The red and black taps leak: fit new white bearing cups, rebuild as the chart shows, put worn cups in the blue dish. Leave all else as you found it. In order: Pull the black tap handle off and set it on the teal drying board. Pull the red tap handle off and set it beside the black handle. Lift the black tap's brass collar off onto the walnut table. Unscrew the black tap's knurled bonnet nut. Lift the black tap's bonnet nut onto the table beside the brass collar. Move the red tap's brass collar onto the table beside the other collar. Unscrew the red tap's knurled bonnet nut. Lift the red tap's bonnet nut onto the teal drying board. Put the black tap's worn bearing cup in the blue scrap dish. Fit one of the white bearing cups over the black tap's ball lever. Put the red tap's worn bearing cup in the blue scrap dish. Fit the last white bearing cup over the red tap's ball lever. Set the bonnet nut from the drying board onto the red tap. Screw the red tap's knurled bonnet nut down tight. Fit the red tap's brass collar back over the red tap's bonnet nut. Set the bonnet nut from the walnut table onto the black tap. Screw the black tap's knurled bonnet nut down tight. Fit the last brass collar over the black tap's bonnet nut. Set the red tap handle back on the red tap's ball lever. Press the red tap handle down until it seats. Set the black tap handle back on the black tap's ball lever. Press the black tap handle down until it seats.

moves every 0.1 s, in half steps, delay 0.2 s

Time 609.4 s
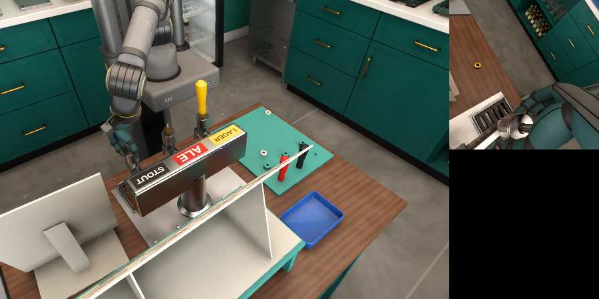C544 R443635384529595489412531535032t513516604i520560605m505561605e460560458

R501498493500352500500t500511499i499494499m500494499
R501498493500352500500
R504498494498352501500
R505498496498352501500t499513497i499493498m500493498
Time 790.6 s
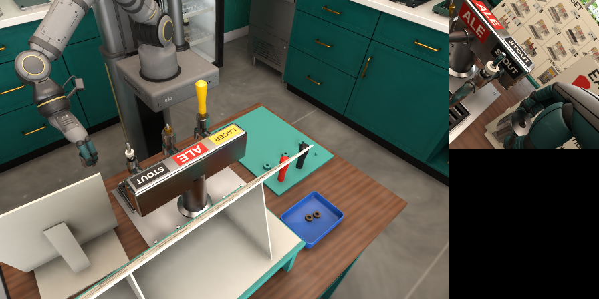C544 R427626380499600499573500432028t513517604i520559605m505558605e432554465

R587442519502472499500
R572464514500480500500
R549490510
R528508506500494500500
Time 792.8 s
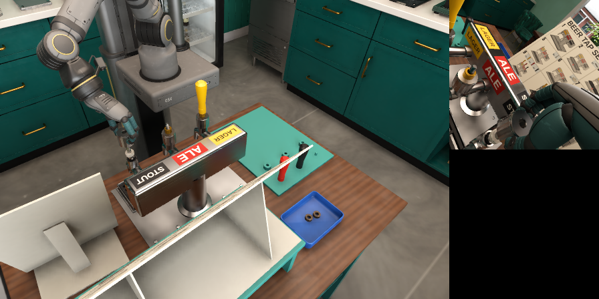C544 R444621384501600502585500448028t512518604i520559605m505558605e436552466

R500514500t503517496
R500514500
R500514500
R500514500
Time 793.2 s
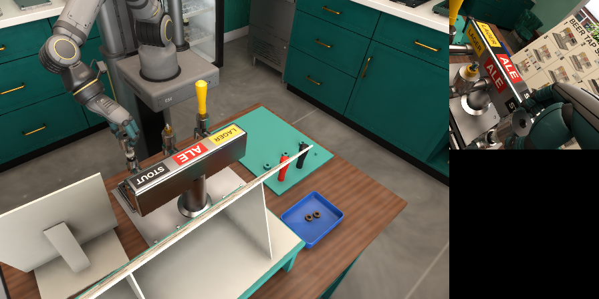C544 R444623384501600502585500448028t512518604i520559605m505558605e436552466

R500514500
R500514500
R500514500
R502514499
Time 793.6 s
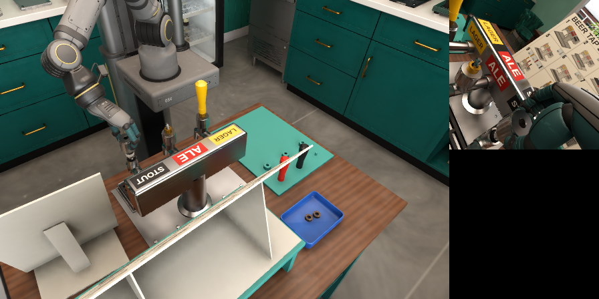C544 R444626384501600502585500448028t513517604i520559605m505558605e436553465

R502514499
R502514499
R500514500
R499512498
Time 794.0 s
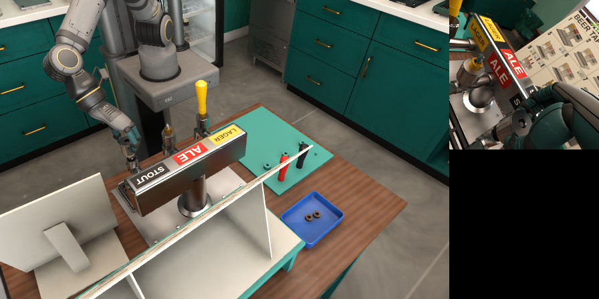C544 R444628384501600502585500448028t513517604i520559605m505558605e436553465

R499512498
R500512500
R500514500
R500514500
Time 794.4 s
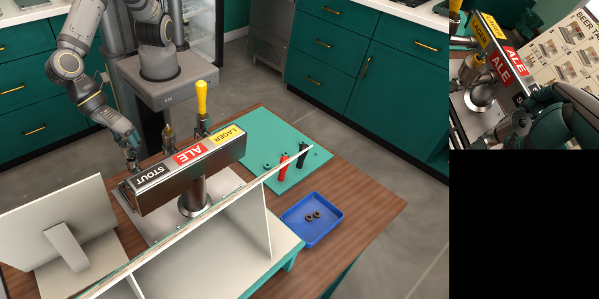C544 R444630384501600502585500448028t513517604i520559605m505558605e435554464

R502514499
R502514499
R502514499
R500514500t501517496m500493498
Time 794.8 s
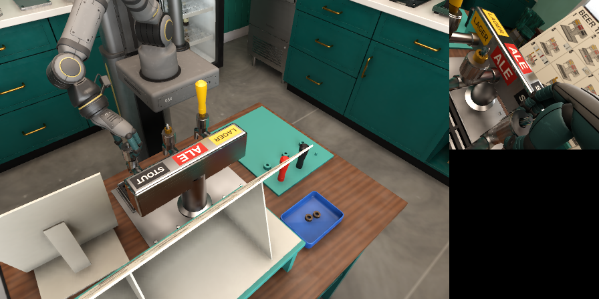C544 R444632384501600502585500448028t513517604i520559605m505558605e435554463

hold
hold
R500502500
hold
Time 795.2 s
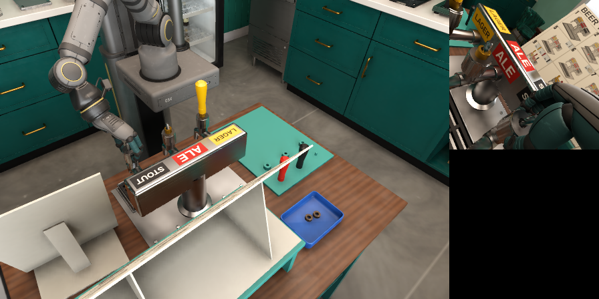C544 R444634384502600502585500448028t513518604i520559605m505558605e435555463

R500500500
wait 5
R503500501496504502500
R504500500495512504500
R504498500495528504500
R504498500499548503500
R502500499500580500500
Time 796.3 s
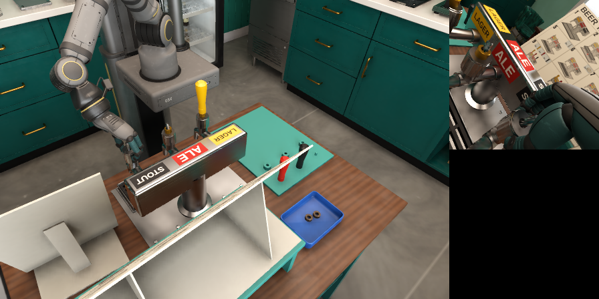C544 R444634384501600500583500445028t512517604i520559605m505558605e436553465

R502500499500606500500
R502500499500616500500
R502500499498612501500
R502500499498604501500
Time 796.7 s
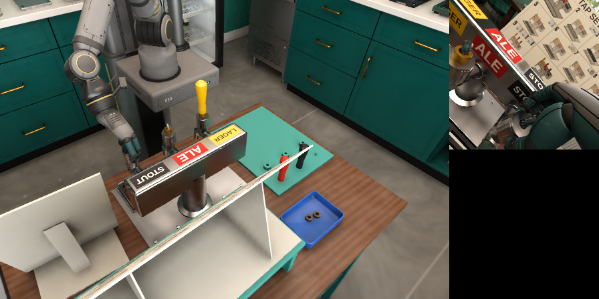C544 R444634384500600501553501415028t511517604i520559605m506558605e441548472

R502500499498596501500
R502500499497592499500
R502500499498592501500t505517496
R502502499498604501500
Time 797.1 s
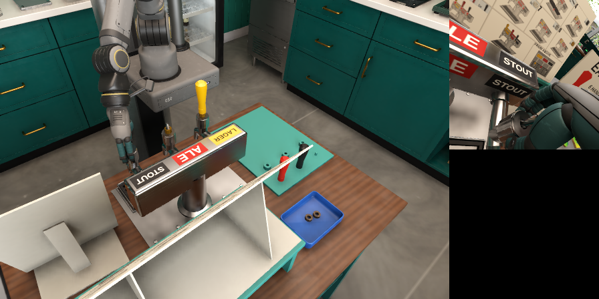C544 R444634384500600501499501400028t510518604i520559605m506558605e451547476

R501500497499620503500
R501496497498634505500
R501496497498640505500
R503496497498642505500
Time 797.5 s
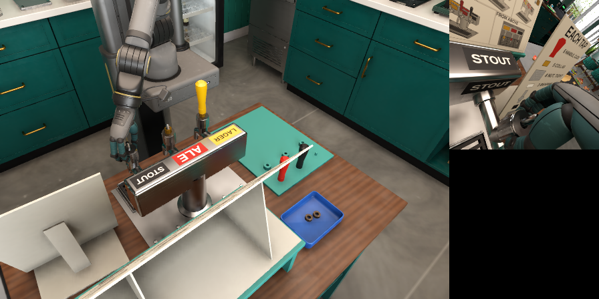C544 R444635384502600502445502416028t512518604i520559605m506558605e471553474

R503498497497642503500
R503498497499642503500
R502500499501638502500
R502500499501604502500
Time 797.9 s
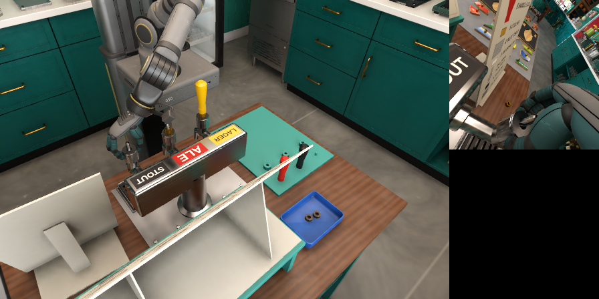C544 R444634384501600500401501487028t511517604i520559605m505558606e485569465

R502500499501562502500
Rt506517496i499491498
hold
hold
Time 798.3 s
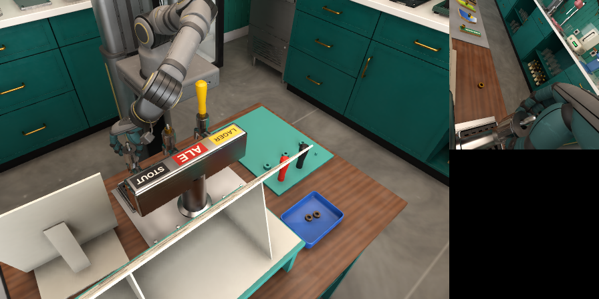C544 R444634384500600500405500532028t511517604i520559605m505558606e483578455

hold
R501498497500496500500t504514497i499492498m500494497
R500500496500490500500t502505499i499497499m500498499
R500498496500474500500t500499500i500501500m500501500
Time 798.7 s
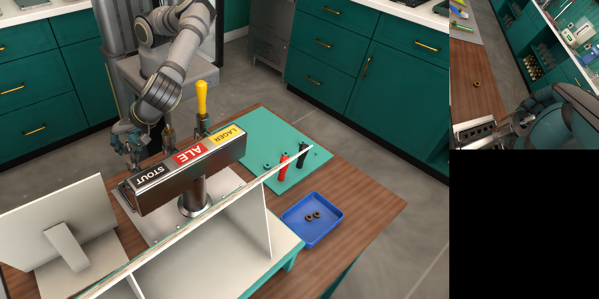C544 R444634384500600500405500532028t512517604i520559605m505558606e483578455

R498498496501452497500t500499500i500501500m500501500
R498498496500418489500t500498500i500502500m500502500e507442555
R498500496502386478500t500498500i500502500m500502500
R497502497507364469500t500495500i500505500m500505500
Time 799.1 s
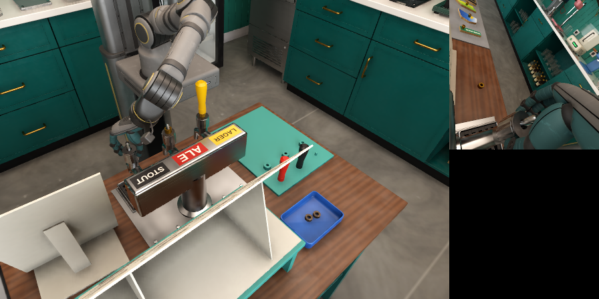C544 R444634384501600500401501517032t512516604i520560605m505560606e484574459

R498504496512352467500t500494500i500507500m500508500
R500504496518348469500t501496500m500506500
R501500493522348474500
R503496492517348484500t501500500i500501500
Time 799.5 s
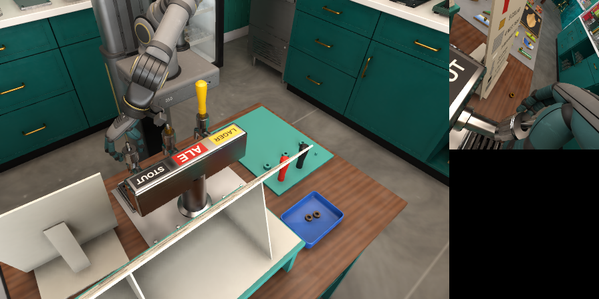C544 R444635384515598514422520441044t512510604i520567605m505568606e473558467

R506494493511348491500
R507494495505346496500
R507494497503346497500
R506496500501346497500
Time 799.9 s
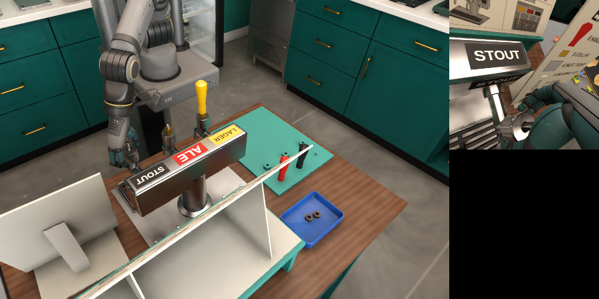C544 R445635384502595531492531405045t513510604i520568605m505568606e457553465

R505496502499346498500
R506498504499348498500
R504498505499348498500
R504500505501348497500e476534456
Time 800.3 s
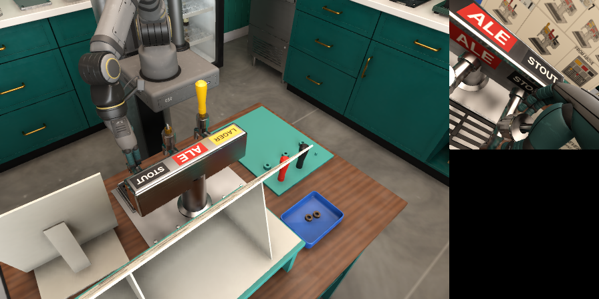C544 R445635384480595525557532424045t513510604i520568605m505568606e448554461

R502500506501346497500
R500500506501346497500
R499500507502346499500
R496500506500348500500
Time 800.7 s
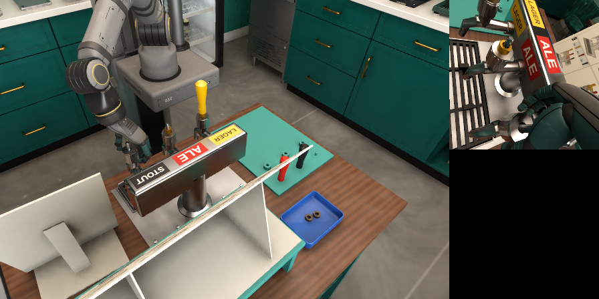C544 R445635384469595499595531502045t513510604i520568605m505568606e444560455

R496500506500356500500
R497500503502394499500
hold
hold
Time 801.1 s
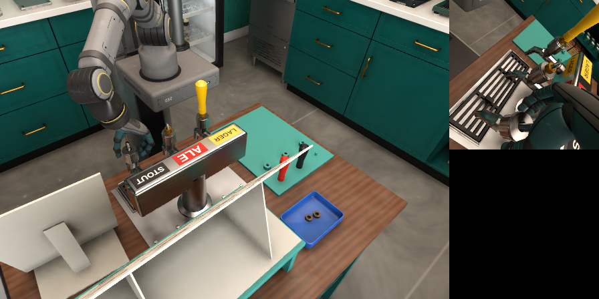C544 R445635384477595479571531563045t513510604i520568605m505568606e443564451

R500500500500492500500
hold
hold
hold
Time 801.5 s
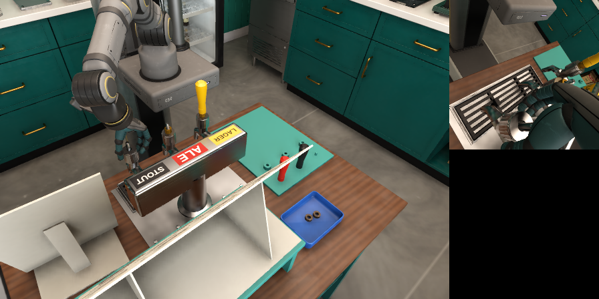C544 R445635384481595476559531575045t513510604i520568605m505568606e443565450

R499498503500504500500t500503500i500497500m500496499
R499498503500506500500t500505500i500495500m500494499
R499498503500508500500t500505500i500495500
R499498503500512500500t500505500i500495500m500495500
R500498500500528500500t500504500i500495500m500496500
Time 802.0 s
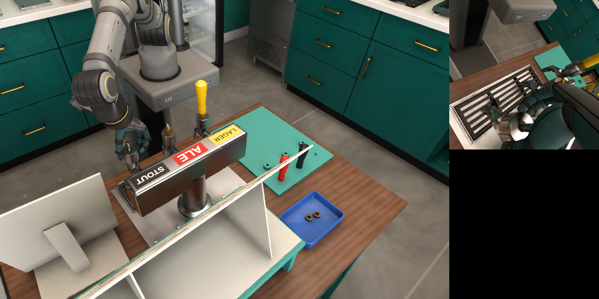C544 R445635385481595476560531574039t513513604i520565605m505564605e443565450

R502500499500548500500t500499500i500495500m500496500
R503500497500582500500i500497500m500501500
R502500495500614500500t501506499m500498499
R503500492500638500500t502514498i499496499m500495499
